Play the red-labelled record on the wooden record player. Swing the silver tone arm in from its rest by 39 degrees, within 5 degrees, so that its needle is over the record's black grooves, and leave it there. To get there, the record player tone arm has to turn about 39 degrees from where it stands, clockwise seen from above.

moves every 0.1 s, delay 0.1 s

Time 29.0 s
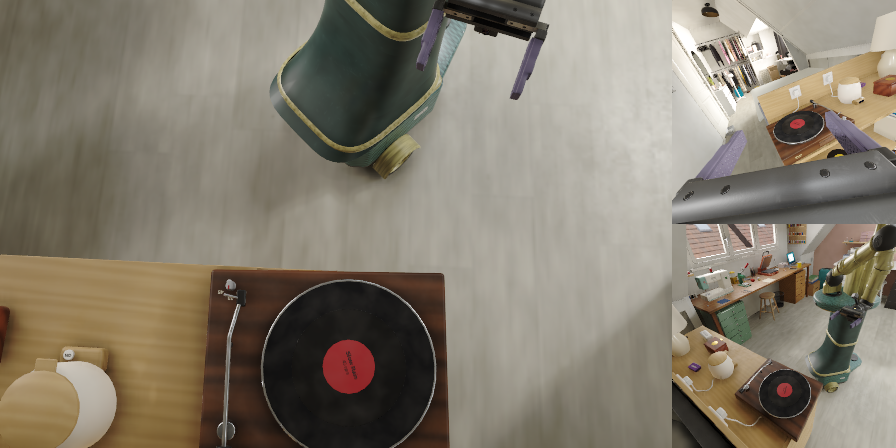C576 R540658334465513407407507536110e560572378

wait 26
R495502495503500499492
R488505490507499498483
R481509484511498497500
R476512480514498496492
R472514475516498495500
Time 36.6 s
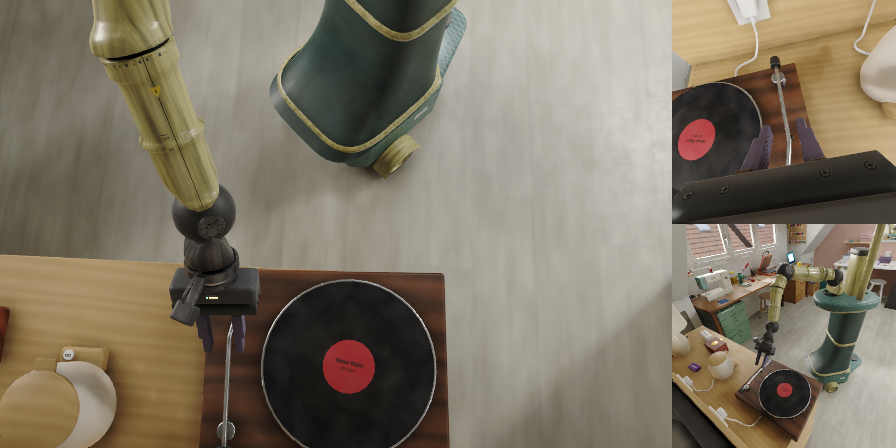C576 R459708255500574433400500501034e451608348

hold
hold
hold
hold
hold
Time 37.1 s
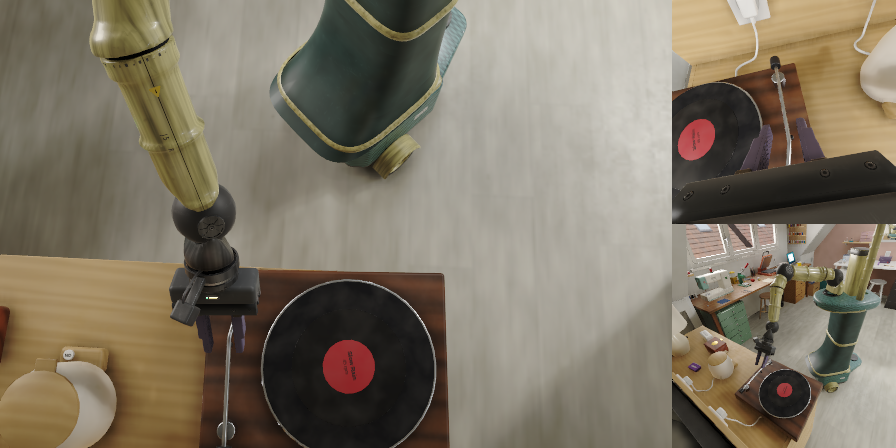C576 R459708255500574433400500501034e451608348

hold
hold
hold
hold
hold
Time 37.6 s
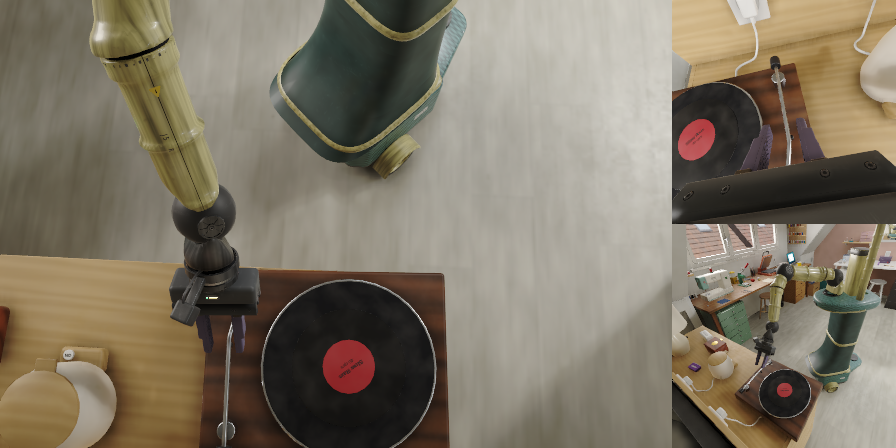C576 R459708255500574433400500501034e451608348

hold
R501507496
R501514491500501500493e502518494
R501517491e502521493
R500515494500501500490
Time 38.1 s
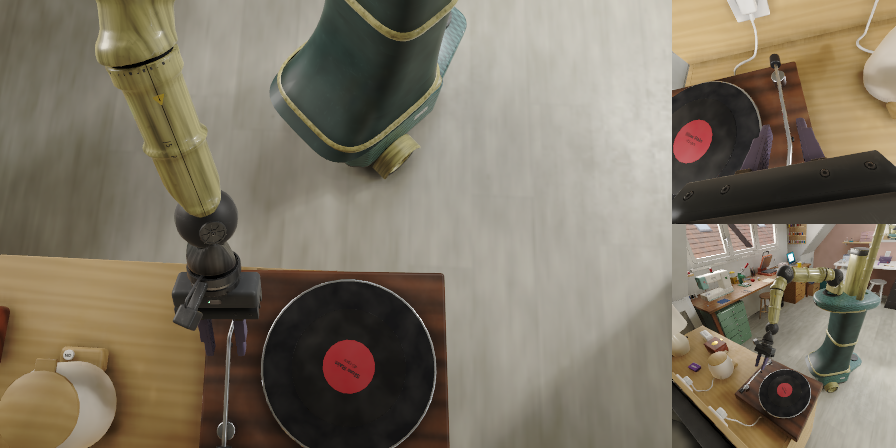C576 R459711253499574433400500501030e451611347

R500510497
R500506498
R500502499
hold
R500500500500500500486
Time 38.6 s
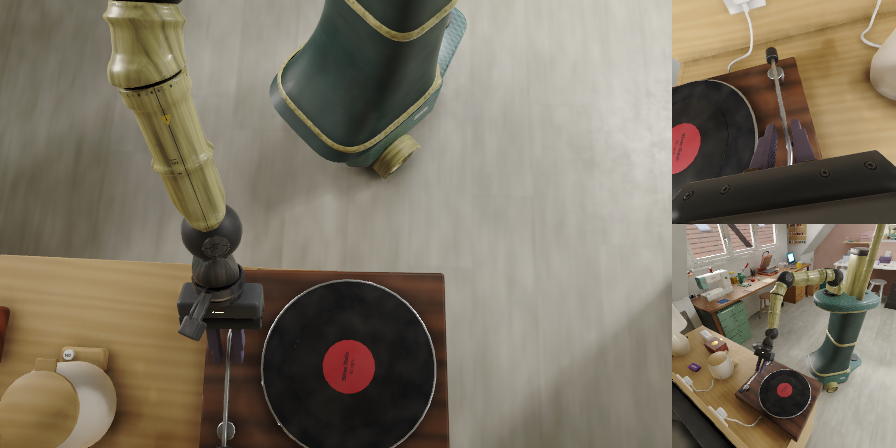C576 R459716251499574433400500502020e452617345

hold
hold
hold
R501500500500501500497
R504500500500504500505
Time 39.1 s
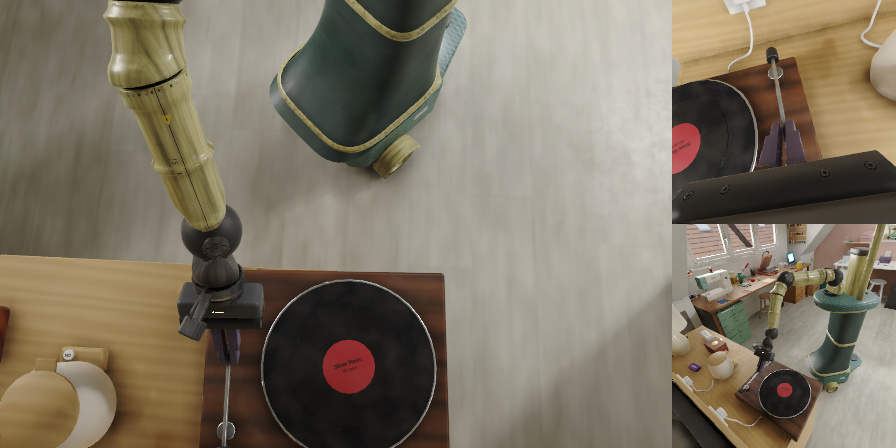C576 R459716251499574433400500502007e452617345

R508500500499509500500
R513499499499514501500
R516499497500517500500
R517499496500518500500
R517499494500518500500
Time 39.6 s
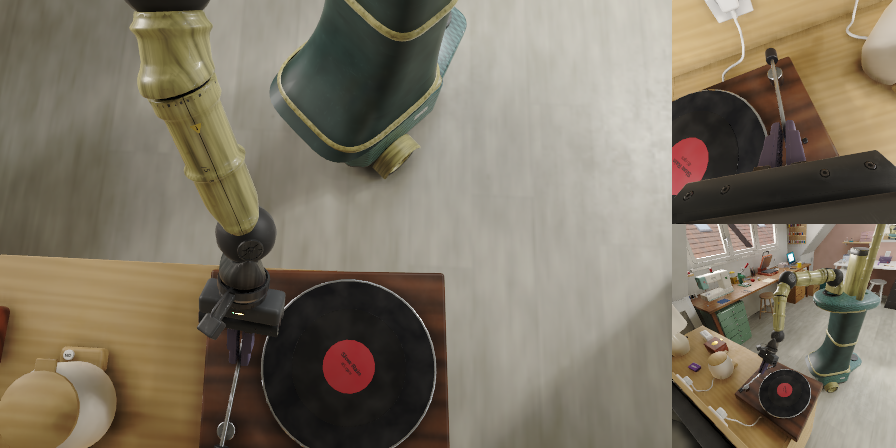C576 R465717250483574435403500526007e464615340

R516498493500518500500
R515498491499518500500
R514498490499517501500
R512498491499515501500
R509498492499511500500
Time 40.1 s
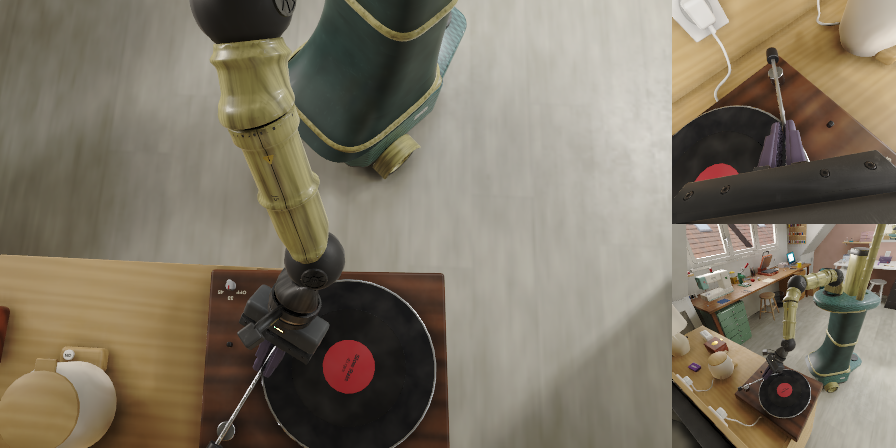C576 R473717247461574445418499557007e481620334

R506498494499507500500
R503498497499503500500
hold
hold
hold
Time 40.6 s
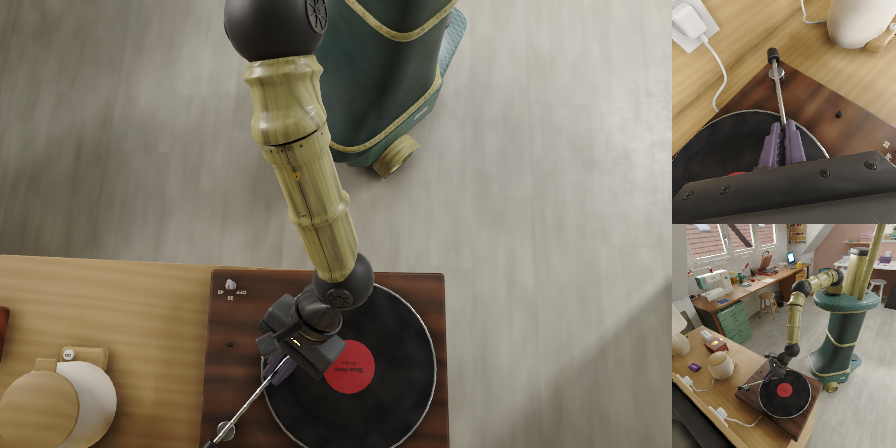C576 R476717245456574449424500565007e484622333

R500498499500500500513
hold
hold
hold
R501495502500500500514
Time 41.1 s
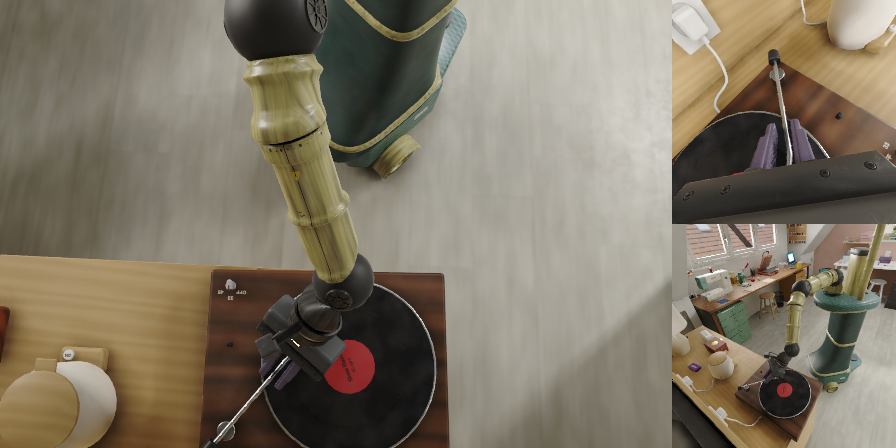C576 R475716245456574449424500565020e484622333

R502485503
R505472507500500500526
R509461512e496461508
R513455517500500500530e496456511
R515458520
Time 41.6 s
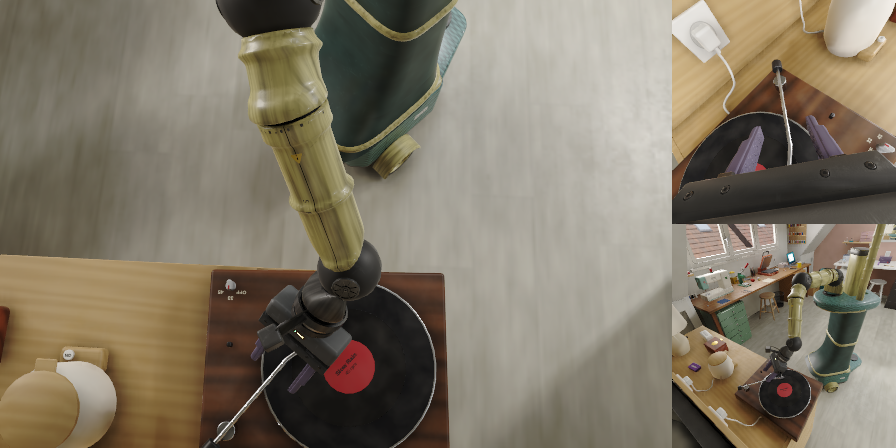C576 R479703249456574448424500565070e483606336

R516466519500500500529
R513476515
R508487510
R503495505
hold
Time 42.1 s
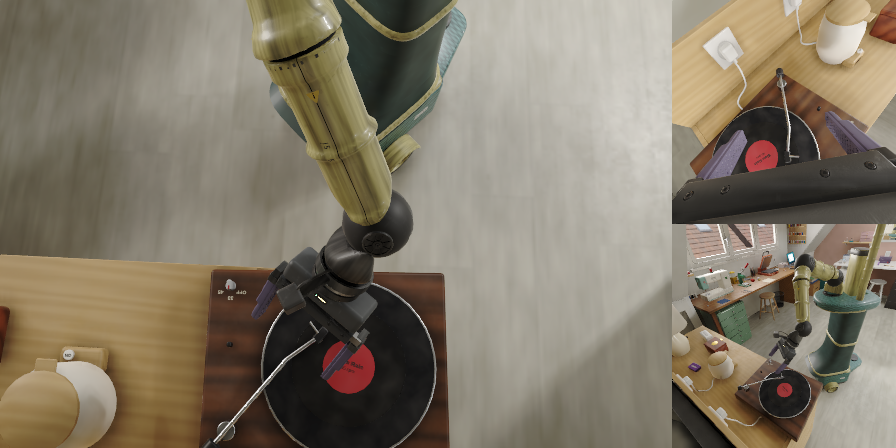C576 R485689256457574448423500564110e485593340

hold
hold
hold
hold
hold
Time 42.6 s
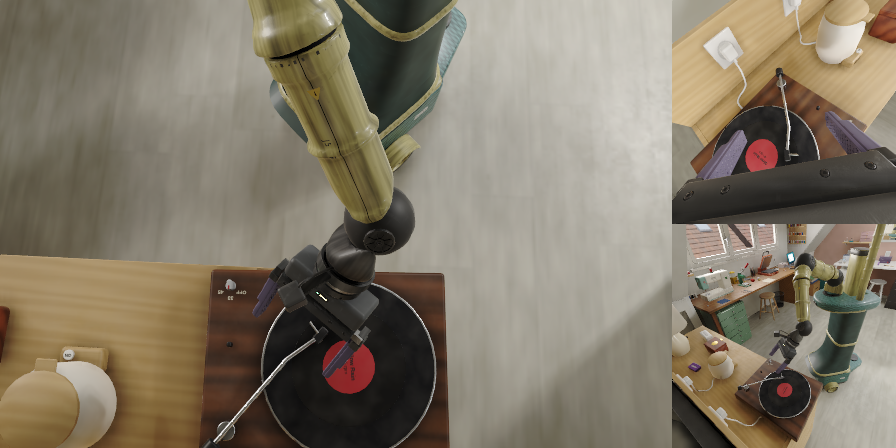C576 R485689257457574448424500564110e485593340

hold
hold
R500500500
hold
hold
